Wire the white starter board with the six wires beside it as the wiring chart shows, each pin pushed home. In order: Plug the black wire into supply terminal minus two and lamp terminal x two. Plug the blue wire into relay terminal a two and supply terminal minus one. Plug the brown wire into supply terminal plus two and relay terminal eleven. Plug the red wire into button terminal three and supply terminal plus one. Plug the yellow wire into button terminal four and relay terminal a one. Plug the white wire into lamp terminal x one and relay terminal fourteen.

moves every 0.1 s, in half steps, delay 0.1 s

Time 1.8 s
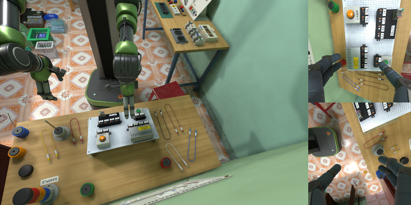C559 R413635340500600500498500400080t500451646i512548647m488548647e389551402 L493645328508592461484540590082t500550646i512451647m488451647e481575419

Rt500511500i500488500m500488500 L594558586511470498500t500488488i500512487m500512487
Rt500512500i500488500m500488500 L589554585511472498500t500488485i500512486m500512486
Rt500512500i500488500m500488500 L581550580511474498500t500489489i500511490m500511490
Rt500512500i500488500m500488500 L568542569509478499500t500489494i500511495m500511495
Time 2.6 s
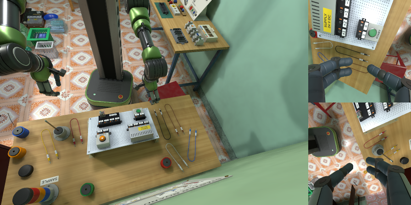C559 R413635340500600500498500400025t500479646i512521647m488521647e389551402 L518660350517595475461530587025t500521630i512480631m488480631e490581430

Rt500503499i500497499m500497499 Lt500498500i500502500m500502500
Rt500514495i500489497m500489497 Lt500491497i500507498m500507498
Rt500497503i500501502m500501502 Lt500501503i500501502m500501502
Rt500505499i500496499m500496499 Lt500496498i500504499m500504499
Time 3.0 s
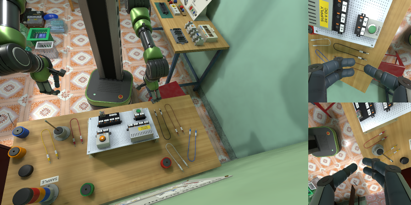C559 R413635340500600500498500400007t500489642i512513645m488513645e389551401 L520661352518595475459530586014t500515627i512484629m488484629e491582431

Rt500493503i500504502m500504502 Lt500490495i500508497m500508497
Lt500501502i500500501m500500501
hold
L497496502
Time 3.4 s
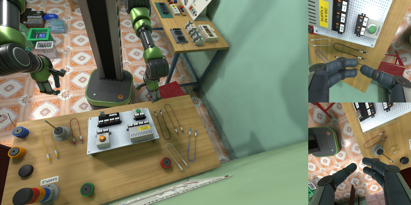C559 R413635340500600500498500400014t500484645i512515646m488515646e389551401 L520661352518595475459530586007t500512627i512488629m488488629e491582431

L495494503
hold
Lt500501500
hold
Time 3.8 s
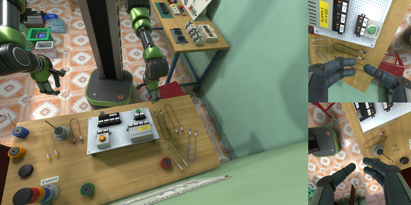C559 R413635340500600500498500400016t500483645i512516646m488516646e389551401 L519661352518595475459530586015t500517630i512485631m488485631e490582431

hold
B501500500
B506502501
L499498503 B513506503
B521510506
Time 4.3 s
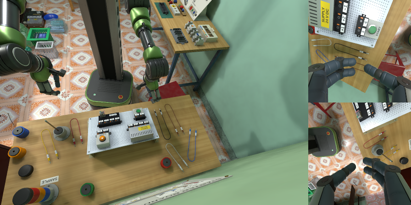C559 R414635339500600500498500400016t500483645i512516646m488516646e389551401 L520661351518595475459530586016t500517630i512485631m488485631e491582430

B529513508
B536516509
B541519510
B545521511
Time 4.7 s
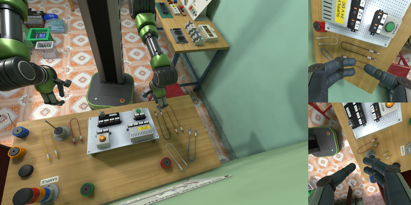C559 R423635326500600500500500400016t500483645i512516646m488516646e396550388 L529661340519595476457530585016t500517630i512485631m488485631e497581419

B548522513
B550522513
B550523513
B550523513
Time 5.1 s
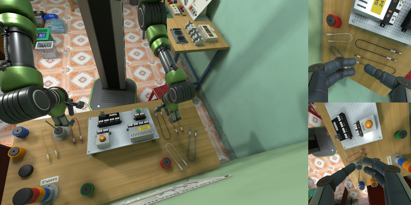C559 R438635305500600500504500400016t500483645i512516646m488516646e409551368 L544661324519595476454530584016t500517630i512485631m488485631e508582403

B548522512
B545520511
B540518510
B534516509
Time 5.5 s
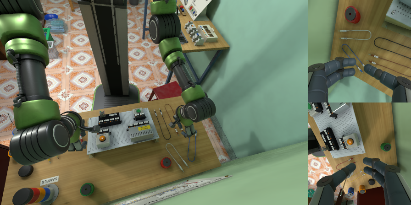C559 R454635286500600500507500400016t500483645i512516646m488516646e422551347 L558661308520595477451530582016t500517630i512485631m488485631e520582386

B528513508
B521509506
B514505504
hold
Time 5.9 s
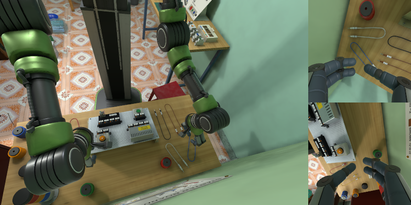C559 R463635275500600500509500400016t500483645i512516646m488516646e431552335 L567661300521595478449530581016t500517630i512485631m488485631e528582376

hold
hold
hold
hold
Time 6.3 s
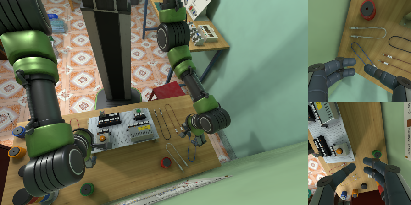C559 R463635275500600500509500400016t500483645i512516646m488516646e431552333 L567661300521595478449530581016t500517630i512485631m488485631e529582375

hold
hold
hold
hold
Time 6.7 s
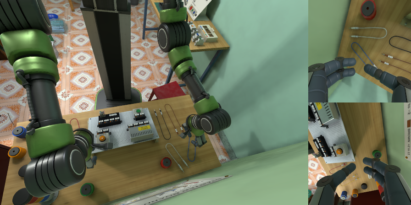C559 R463635275500600500509500400016t500483645i512516646m488516646e432551333 L567661299521595478449530581016t500517630i512485631m488485631e529582374

hold
hold
hold
hold
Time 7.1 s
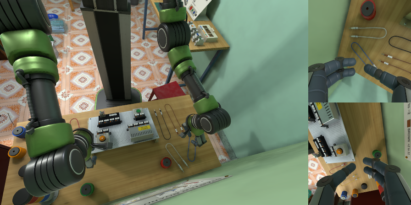C559 R463635275500600500509500400016t500483645i512516646m488516646e432551333 L567661299521595478449530581016t500517630i512485631m488485631e529582374

R500502504500502496500 L497500506500496500500
R504508507500502488500 L492504514503488501500
R511518510500504477500 L485508525504478500500
R517524513499506466500 L481512534505468501500
